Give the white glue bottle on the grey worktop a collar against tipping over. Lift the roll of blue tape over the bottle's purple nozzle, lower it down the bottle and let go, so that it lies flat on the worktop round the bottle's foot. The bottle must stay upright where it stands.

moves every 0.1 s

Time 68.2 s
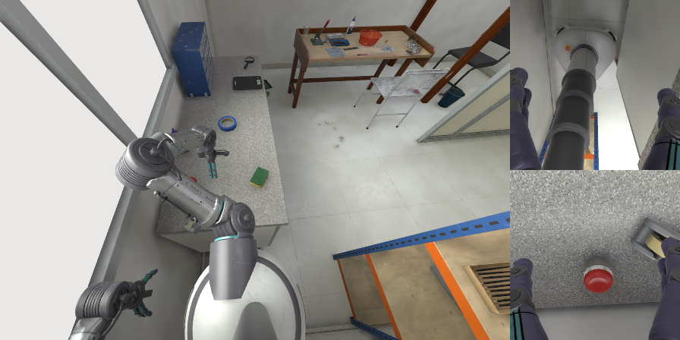C558 R459643342500600500509500400083t500450596i508549597m492549597e445572297 L428647238500600500491500600083t500550596i508451597m492451597e438593185

hold
R504502500502498498500t500504500i500496500m500496500
R509506500504494494500t500505500i500495500m500495500
R516512499507489489500
R522517499510485484500t500506502i500495501m500495501
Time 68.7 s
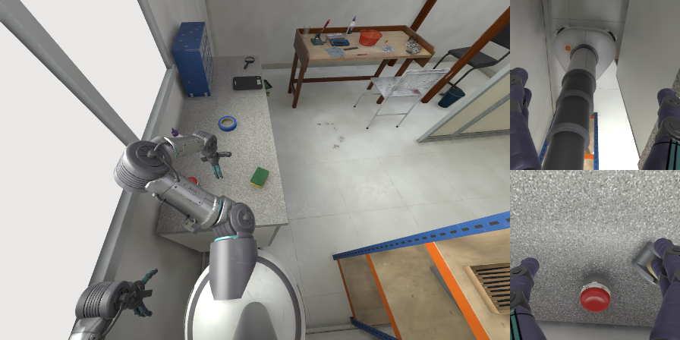C558 R464647342511599509521506402077t500455596i508544597m492544597e444573296 L428647238500600500491500600083t500550596i508451597m492451597e438593185

R526520499512483482500t500522502i500483502m500483502
R527521499513482482500t500502500i500499500m500499500
R527520500513483482500t500511500i500491501m500491501
R528518499512484482500t500489497i500508498m500508498e533484534
R528518499511484481500t500491498e544489546
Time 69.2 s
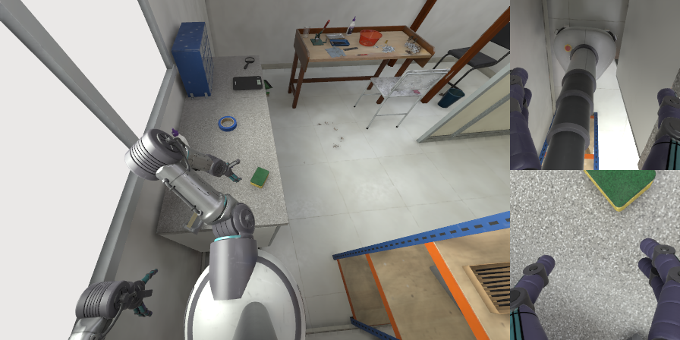C558 R479658343535586538554515417064t500463597i508538598m492538598e449572303 L428647238500600500491500600083t500550596i508451597m492451597e439593185

R525519501513482482500e533510547
R527520500514482481500
R526520500514481481500
R527520500513481481500
R528520500513482482500
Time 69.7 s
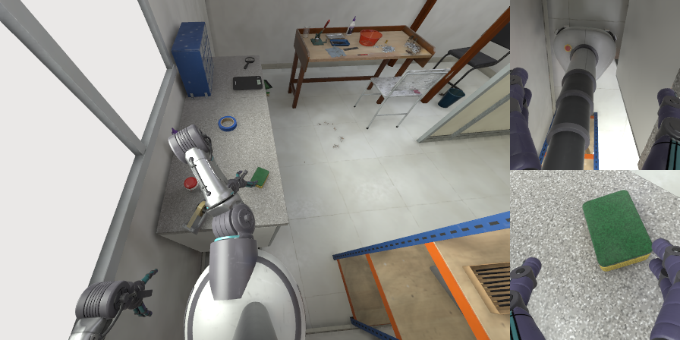C558 R494669343542559569582507443075t500456596i508543597m492543597e456589325 L428647238500600500491500600083t500550596i508451597m492451597e439593185

R525518500512484484500
R519513501509488488500e527541521
R512507500506493492500
R506502500
R502500500501499499500
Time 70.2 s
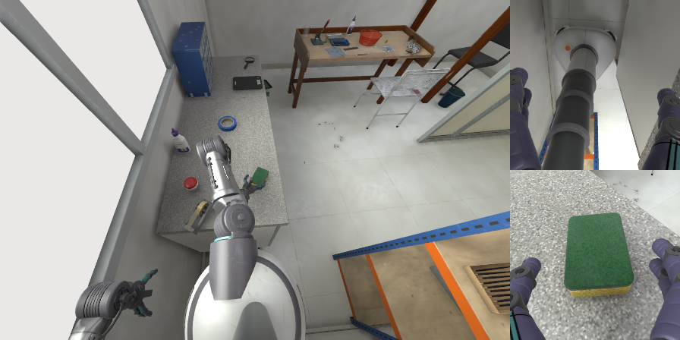C558 R501673343539544581590500457075t500456596i508543597m492543597e466608334 L428647238500600500491500600083t500550596i508451597m492451597e438593185

hold
hold
R501510501
R502519503
R503522503500499500500
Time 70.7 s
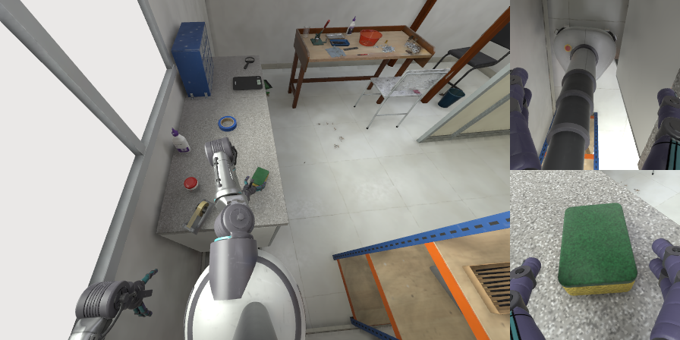C558 R501679344539544581590500457075t500456596i508543597m492543597e471612336 L428647238500600500491500600083t500550596i508451597m492451597e438593185

R502520502
R501516501
R500512500
R500506500
R500502500
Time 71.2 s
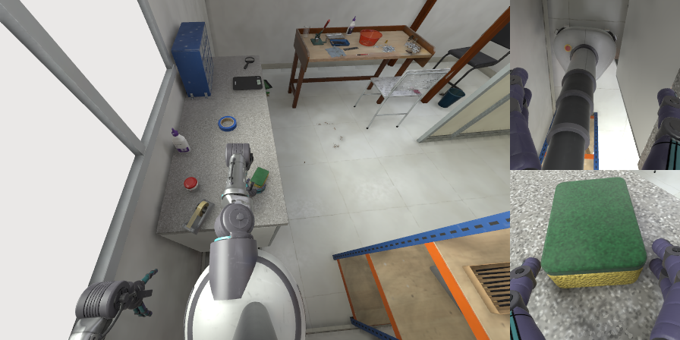C558 R502685344538544581591499458075t500456596i508543597m492543597e486618337 L428647238500600500491500600083t500550596i508451597m492451597e438593185

hold
Rt500503500i500498500m500498500
Rt500506500i500495500m500495500
Ri500495500m500495500
Ri500495500m500495500
Rt500502500i500495500m500495500
Ri500495500m500495500
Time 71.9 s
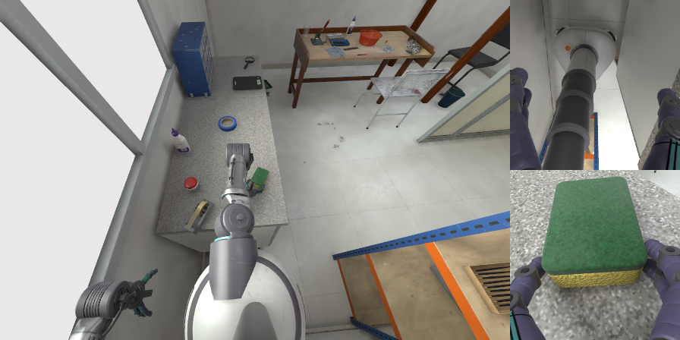C558 R502685344538544581591500458063t500462596i508536597m492536597e486618337 L428647238500600500491500600083t500550596i508451597m492451597e438593185

Rt500502500i500495500m500495500
Rt500503500i500495500m500495500
Rt500504500i500495500m500495500
Rt500505500i500495500m500495500
Rt500505500i500495500m500495500
Rt500505500i500495500m500495500
Rt500505500i500495500m500495500
Rt500506500i500495500m500495500
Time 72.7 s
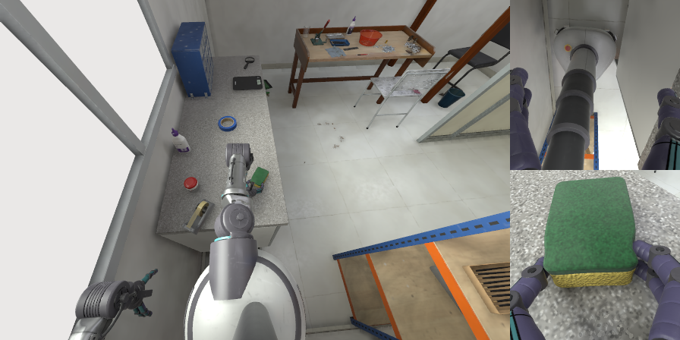C558 R502685344538544581591500458051t500466596i508529597m492529597e486618337 L428647238500600500491500600083t500550596i508451597m492451597e438593185

Ri500495500m500495500
Rt500506500i500495500m500495500
Ri500495500m500495500
Rt500506500i500495500m500495500
Ri500495500
Ri500495500m500495500
Rt500506500i500495500
Ri500495500m500495500
Rt500503500
Rt500501500i500495500m500495500
Ri500495500
Ri500495500m500495500
Rt500502500i500495499
Ri500494499m500495499
Rm500495499
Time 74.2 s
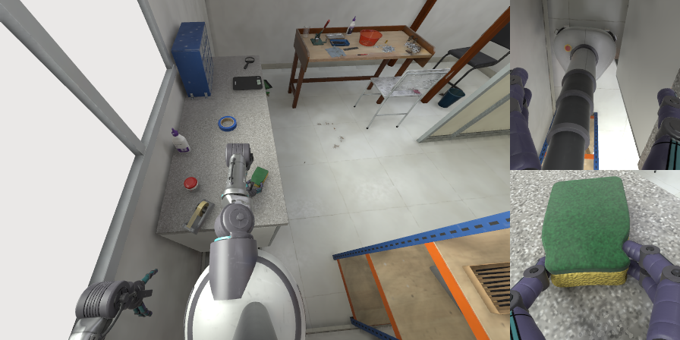C558 R502685344538544581591500458046t500466596i508523597m492525597e486618337 L428647238500600500491500600083t500550596i508451597m492451597e438593185

Rm500495500
Rt500503500i500495500m500495500
Ri500495500
Ri500495500m500494500
Ri500494499
Ri500494499m500494499
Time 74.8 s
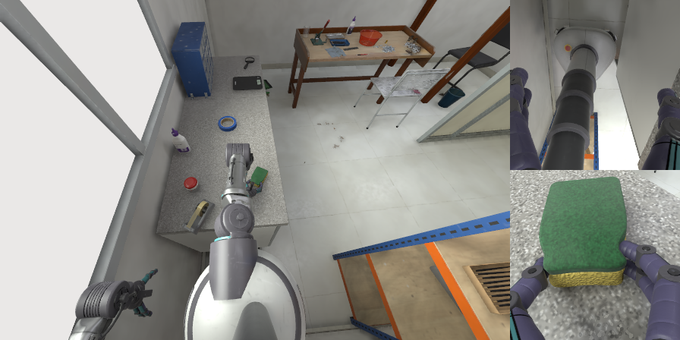C558 R502685344538544581591500458045t500465596i508520597m492522598e486618337 L428647238500600500491500600083t500550596i508451597m492451597e438593185

Ri500493499m500493499
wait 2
Ri500494499m500494499
Ri500494499m500494499
Rm500494499
Ri500494499m500494499
Rm500493500
Ri500494500
Rm500493499
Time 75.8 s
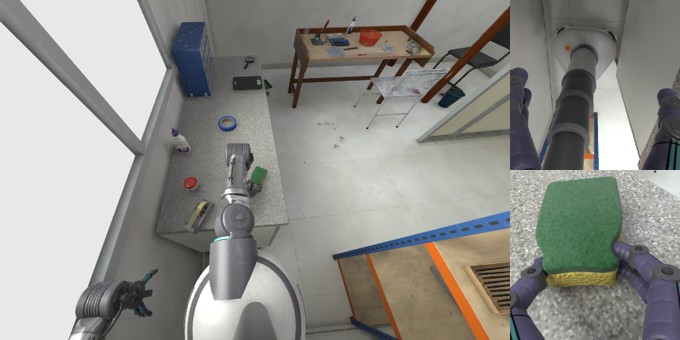C558 R502685344538544581591500458041t500464595i508516598m492517598e486618337 L428647238500600500491500600083t500550596i508451597m492451597e438593185

Ri500493500m500491499
Ri500492499
Ri500491499m500491499
Ri500490498m500490498
Ri500490498m500490498
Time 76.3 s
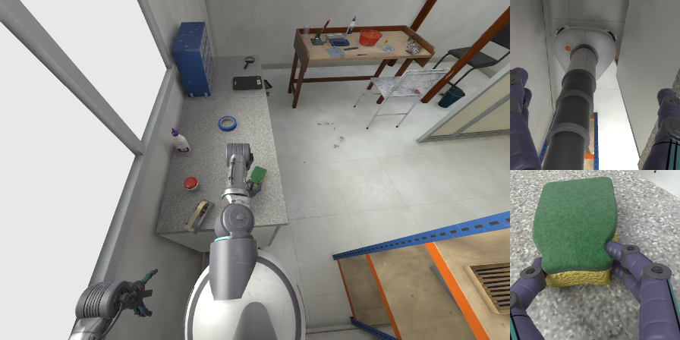C558 R502685344538544581591500458037t500463595i508511598m492512598e486618337 L428647238500600500491500600083t500550596i508451597m492451597e438593185

Ri500490498m500490498
Ri500491498m500491498
Ri500491498m500490498
Ri500491498
Ri500490498m500490498
R500498500i500490498m500490498
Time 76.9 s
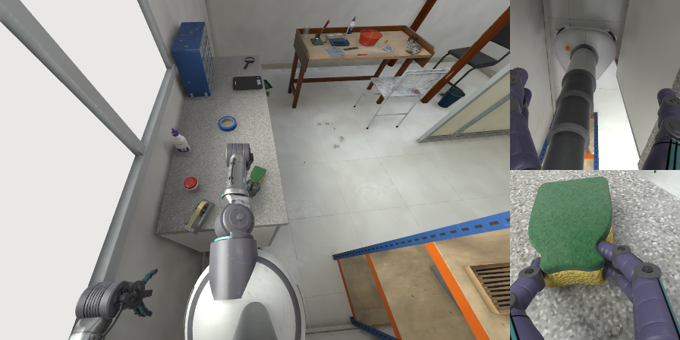C558 R502685344538544582591500458033t500463595i508506599m492508599e486618337 L428647238500600500491500600083t500550596i508451597m492451597e438593185

R500488501i500492498m500493498
R499477504t500518500i500487493m500487493e447479495
R495472514t500530496i500480488m500479488e438471487 Le500500500
R492471525t500536491i500476483m500475484e448468482
R492477528i500480486m500478486
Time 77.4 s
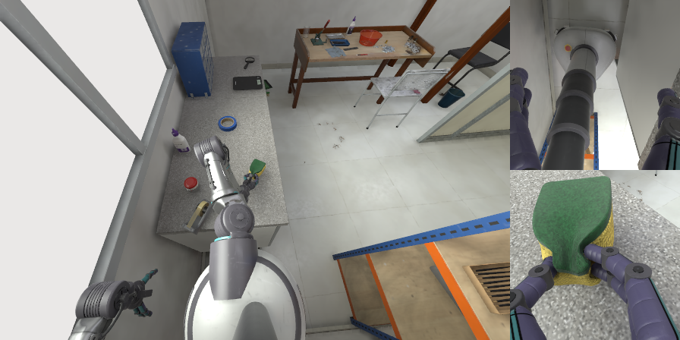C558 R500676349538544582591500458018t500470596i508499596m492502597e463607332 L428647238500600500491500600083t500550596i508451597m492451597e439593185

R493485523t500529490i500481487m500479486
R496492513t500524490i500489493m500479486
Ri500491494m500481487
hold
R500500500t500523490i500490492
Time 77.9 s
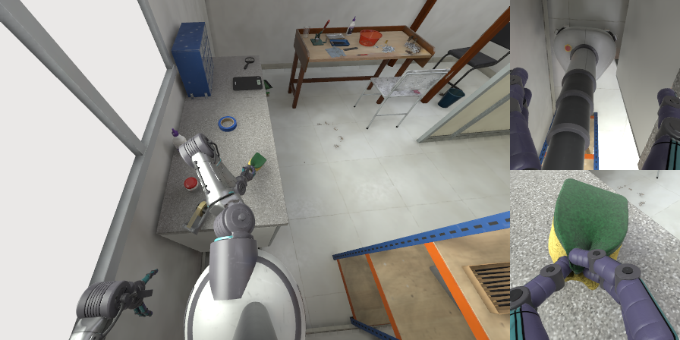C558 R498671357538544581591500458001t500480595i508489592m492496596e457602329 L428648238500600500491500600083t500550596i508451597m492451597e438593185

hold
R500498502500501500500t500523490
R502493512501504500500
R504486524501506500500
R504479537501509499500
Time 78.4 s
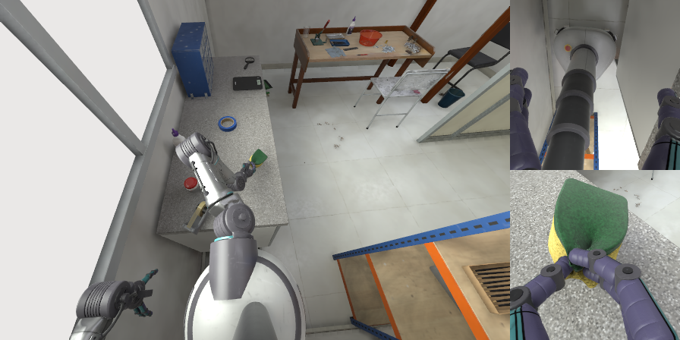C558 R498669360541543580589500455001t500480595i508489592m492496596e455599327 L428647238500600500491500600083t500550596i508451597m492451597e438593185

R502474546502511500500e493484491
R499473550504512506500
R496474551506512512500
R492475551510513519500
R489478548512513523500
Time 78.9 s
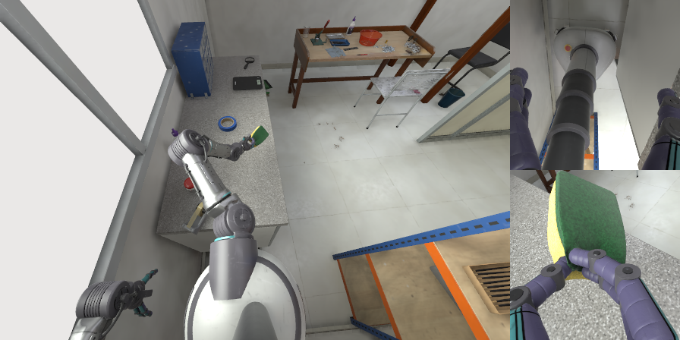C558 R497654388552544573574519436000t500480595i508490592m492494595e454594325 L428647238500600500491500600083t500550596i508451597m492451597e438593185

R489483539510509521500m500484488
R488488531508505518500e503510505
R488490527508504516500e515498509
R484488530509504519500e530486513
R480486535510503525500
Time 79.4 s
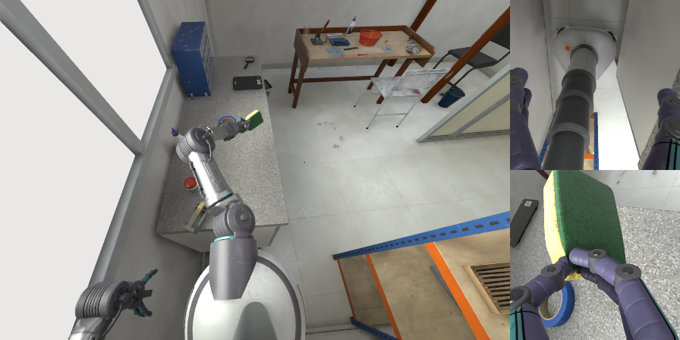C558 R490646406544549575554553434000t500480595i508490592m492494595e460595329 L428647238500600500491500600083t500550596i508451597m492451597e439593185

R476485537511502528500
R473484536511500529500
R470482531511497530500
R469481527513495530500
R470480522514493529500
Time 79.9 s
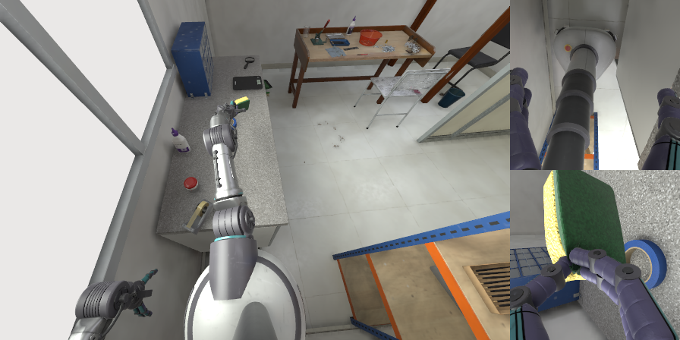C558 R474638424514550586516584449000t500481595i508490592m492494595e475598335 L428647238500600500491500600083t500550596i508451597m492451597e438593185

R471479517514492528500
R472478512513492526500
R475477508513492524500
R480480505511492521500
R485484503509493516500e499504500
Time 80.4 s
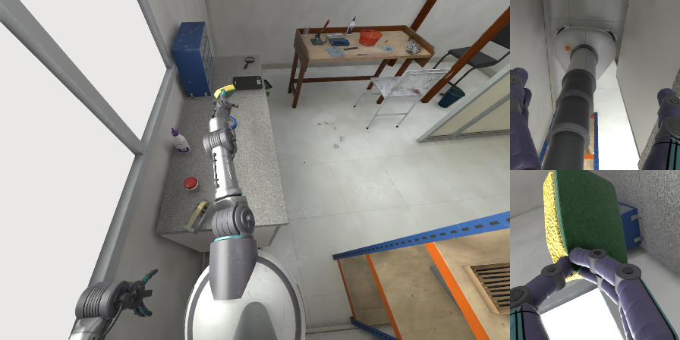C558 R459626430482528594480593469000t500481595i508490592m492494595e473602336 L428647238500600500491500600083t500550596i508451597m492451597e439593185

R491489501506496511500
hold
hold
hold
hold
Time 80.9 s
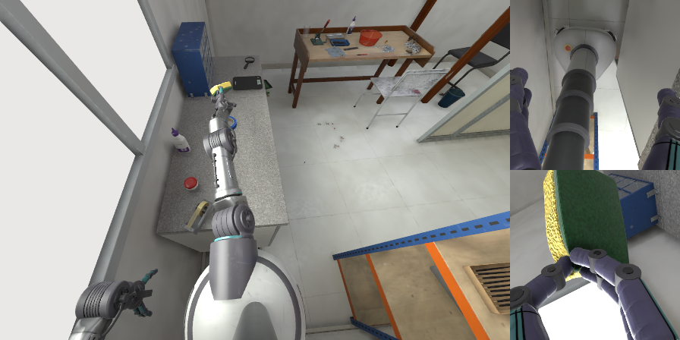C558 R457623430476521595472592473000t500481595i508490592m492494595e474603336 L428647238500600500491500600083t500550596i508451597m492451597e438593185

R501502500 L501502500
R500507500e501508500 L500507499e500507500
R500513500e501514500 L500513499e500514500
R500519500e500519500 L500518500e500519500
R500523500e499522500 L500523500e499521501
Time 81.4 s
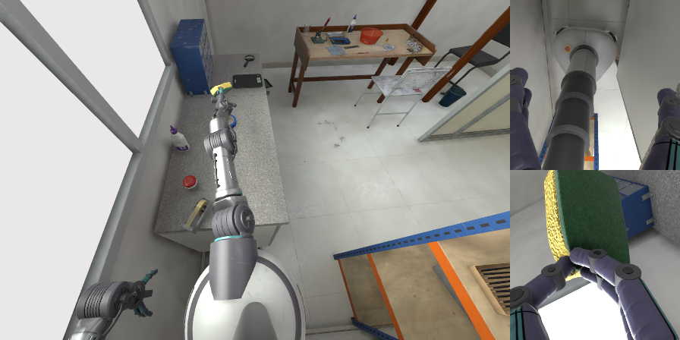C558 R457624430476521595472592473000t500481595i508490592m492494595e474603336 L428648238500600500491500600083t500550596i508451597m492451597e438593185

R500522500e500521500 L500522500e500520500
R500519499e500519500 L501519500e500519500
R501521499e500520500 L501520500e500521500
R500521500e500522500 L500521500e500522500
R500521500e500522500 L500521500e500521500
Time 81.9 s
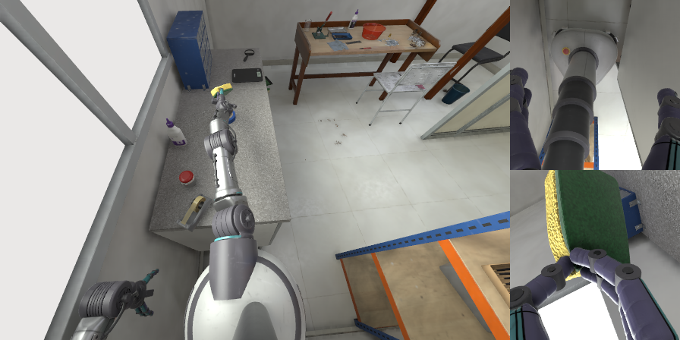C558 R457625430476521595472592473000t500481595i508490592m492494595e474605336 L428649238500600500491500600083t500550596i508451597m492451597e438595185

R500521500e500521500 L500521500e500521500
R500519500e500519500 L500519499e500520500
R500517500e500518500 L500518499e500518500
R500517499e500517500 L500517500e501517500
R501519499e500519500 L501519500e501520500
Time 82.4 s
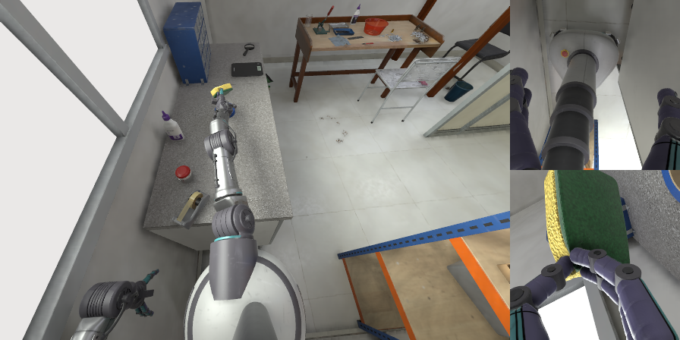C558 R457625430476521595472592473000t500481595i508490592m492494595e474604336 L428649238500600500491500600083t500550596i508451597m492451597e438593185

R501522500e500523500 L501522500e500523500
R500522500e500523500 L500523500e500523500
R499521500e500522500 L500522500e500522500
R500519500e500520500 L500519500e500521500
R501516500e500518500 L500516500e501518499
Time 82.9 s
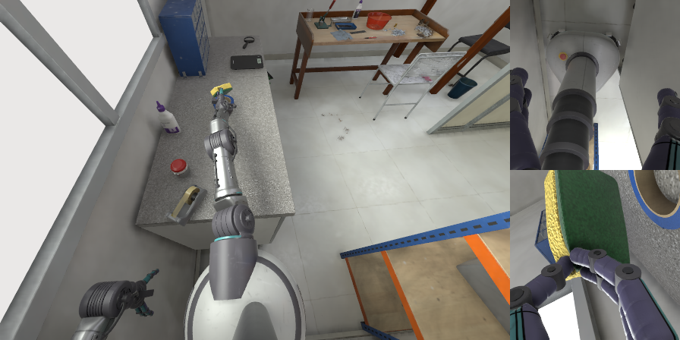C558 R457625430476521595472592473000t500481595i508490592m492494595e474604336 L428649238500600500491500600083t500550596i508451597m492451597e438594185

R500511500e500513500 L500510499e501513499
Re500507500 L500504499
hold
hold
hold
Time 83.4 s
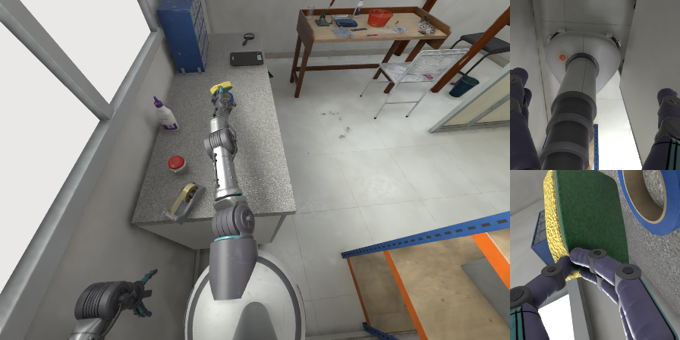C558 R457623431476521595472592473000t500481595i508490592m492494595e474603336 L428647238500600500491500600083t500550596i508451597m492451597e438593185

hold
hold
R498501499498502505500
R496503498496504510500
R494505498495505513500
R494506499495506514500
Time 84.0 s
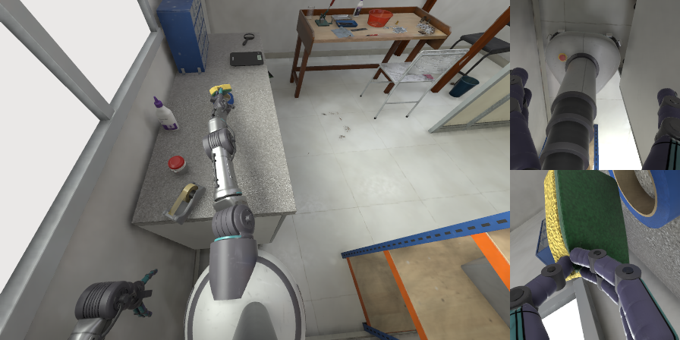C558 R455624430478523595459586470000t500481595i508490592m492494595e473603335 L428647238500600500491500600083t500550596i508451597m492451597e438593185

R495509499496505511500
R497512499497503507500
R499513499497503504500
R500513497496503503500
R500511494492506503500
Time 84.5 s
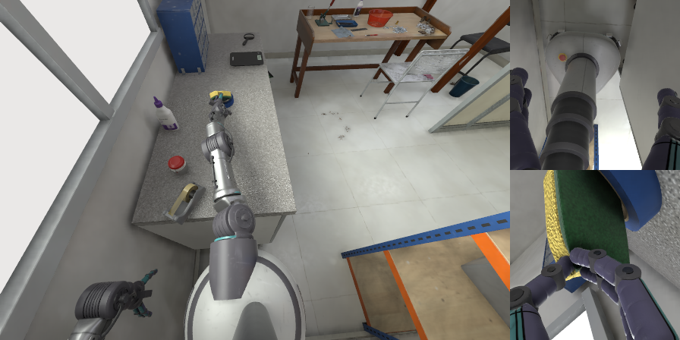C558 R454631429482527595446578468000t500481595i508490592m492494595e471606335 L428647238500600500491500600083t500550596i508451597m492451597e438593185

R500508491488508504500
R500506489486509505500
R500505488485510506500
R501505488485510506500
R501506487486509505500
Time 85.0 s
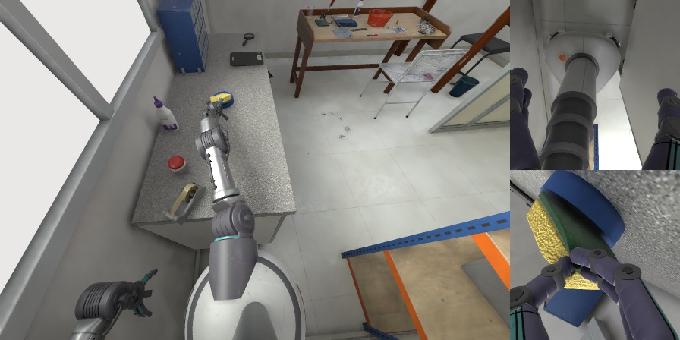C558 R454635424494549587434563460000t500481595i508490593m492494595e468600334 L428647238500600500491500600083t500550596i508451597m492451597e438593185

R501505484488507504500
R502503482490505503500
R503501481493503502500
R503501481496501501500
R504500482497500500500
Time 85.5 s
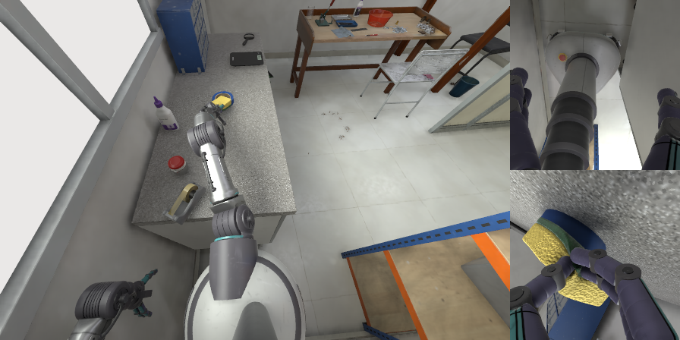C558 R455637414498562579428553456000t500481595i508490593m492494595e466589330 L428647238500600500491500600083t500550596i508451597m492451597e438593185

R504500484497500500500
R502500490
R501500496
hold
hold
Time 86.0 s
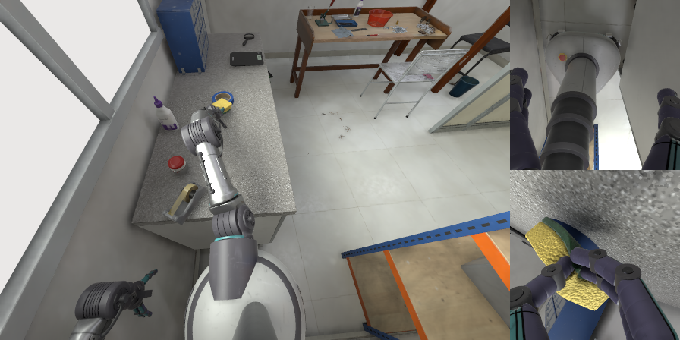C558 R457637410498564577428552455000t500481595i508490593m492494595e466585327 L428647238500600500491500600083t500550596i508451597m492451597e438593185

R502493496502500497500
R505486491505499492500
R507482487506494484500
R510483485505489477500
R511485484504487473500
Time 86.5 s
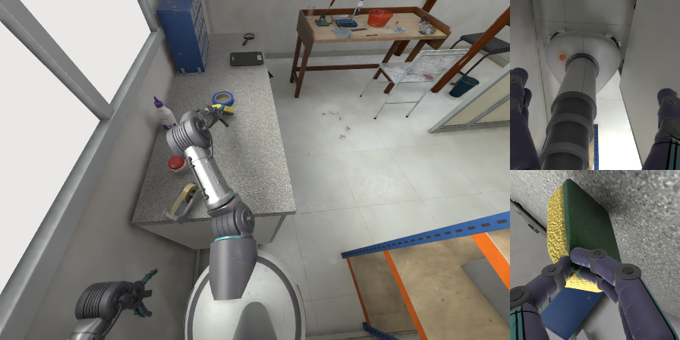C558 R460630405505557582445570454000t500481595i508490593m492494595e459579321 L428647238500600500491500600083t500550596i508451597m492451597e438593185

R512487482502488472500
R513489480500489472500
R514490479499489472500
R515491478497490471500
R515493477496491471500
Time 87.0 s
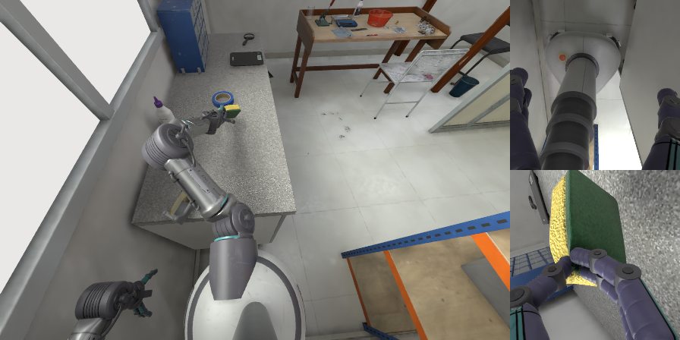C558 R467624394515551584498586448000t500481595i508490593m492494595e450576310 L428647238500600500491500600083t500550596i508451597m492451597e438593185

R516495476494491472500
R517496475493491472500
R517498474491491472500e490499484
R517499474490491473500
R518500474489491474500t500522490
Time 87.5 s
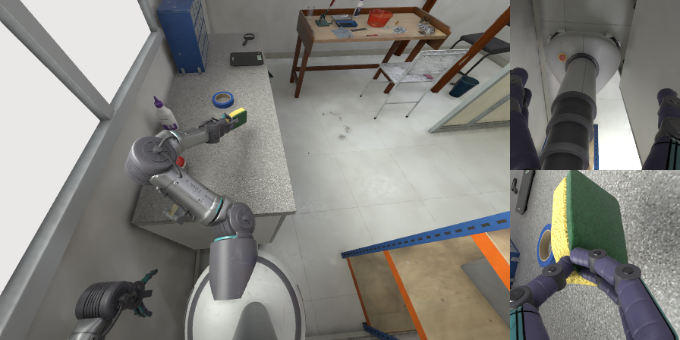C558 R477623381528551581549566442000t500481595i508490592m492494595e444576301 L428647238500600500491500600083t500550596i508451597m492451597e438593185

R518501474488492473500
R518501473486492474500
R518502473485492475500
R518503474483493476500
R517504475482493476500
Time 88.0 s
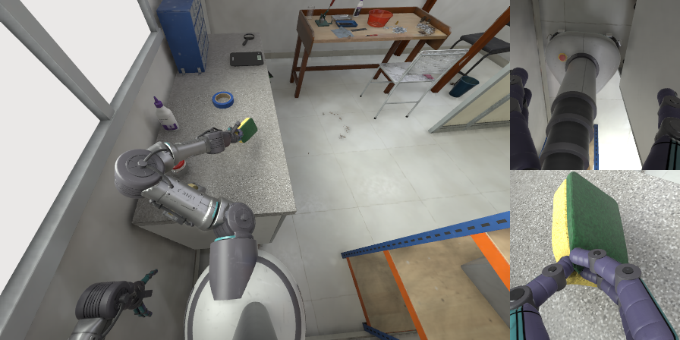C558 R487624367542555573579518441000t500481595i508490592m492494595e440577294 L428647238500600500491500600083t500550596i508451597m492451597e438593185

R517504475481493477500
R517504476480493478500
R516505477479494480500
R515506479478494481500e536464501
R513505481478494483500e540467505
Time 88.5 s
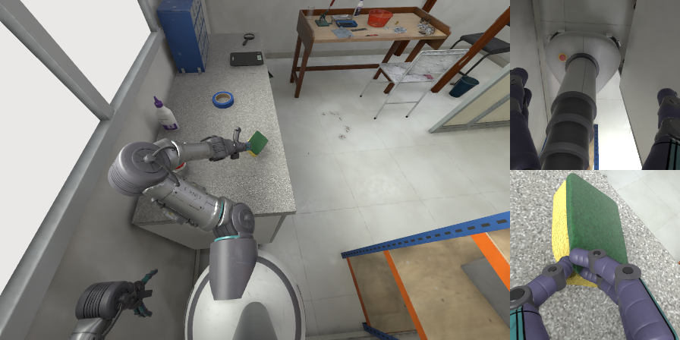C558 R496626354556559557582465455000t500481595i508490592m492494595e449567292 L428647238500600500491500600083t500550596i508451597m492451597e438593185

R511505483480497485500e540473508
R509504486486502491500e542479511
R508503490492505496500e540485512
R504501494497504499500e525492508
R501500498499502499500e509498503
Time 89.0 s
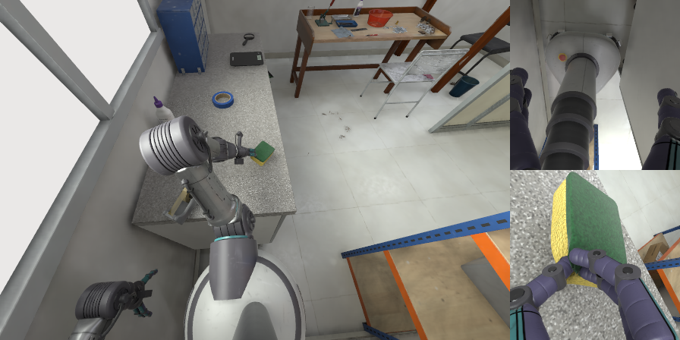C558 R500628347566562543575444465000t500481595i508489592m492494595e468557296 L428647238500600500491500600083t500550596i508451597m492451597e438593185

hold
hold
hold
hold
R497509499502497498500e477510502
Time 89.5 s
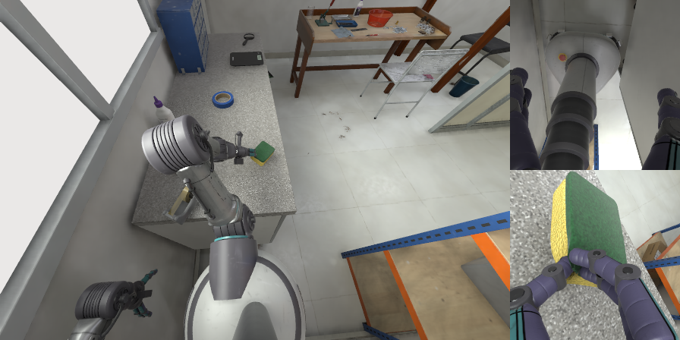C558 R500628347567561542574444464000t500481595i508489592m492494595e468557297 L428647238500600500491500600083t500550596i508451597m492451597e438593185

R495517497503494495500e456522503
R495519496502494494500
R496517496501496496500
R498513498501498498500
R500510499
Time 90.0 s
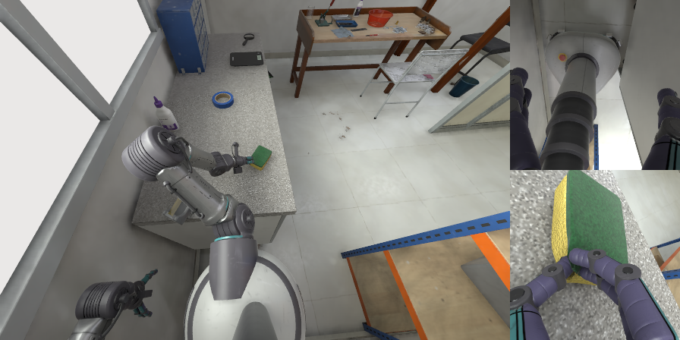C558 R498637346567554550573439468000t500481595i508489592m492494595e452567299 L428647238500600500491500600083t500550596i508451597m492451597e438593185

R500506500
hold
hold
hold
Rt500520492i500494495m500489491
Rt500509498i500511503m500506500
